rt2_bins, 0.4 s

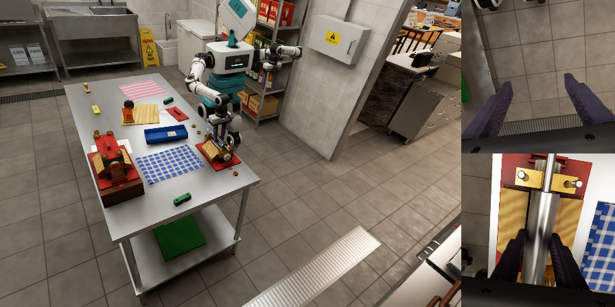R 600 -402 118, 1 0 -100, 0 -100 0, 37. L 373 125 265, -1 0 -100, -1 100 0, 80. Base. Camera 1606 -1069 1005, -62 47 -63, 54 84 10

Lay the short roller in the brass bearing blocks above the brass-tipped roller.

0 128 127 120 128 128 128 255 128 128 128 128 128 128 95 128 128 128
